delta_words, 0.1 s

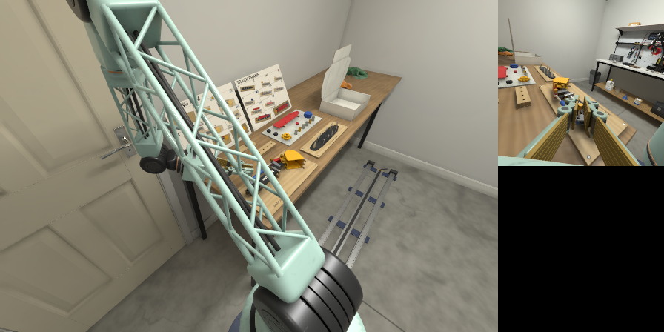R -8 551 591, 94 30 14, 15 -1 -99, 12. Base. Head -49 42. Camera 659, 0 67 74, 100 0 0

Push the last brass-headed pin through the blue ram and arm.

R down 8 close 12 B500500500
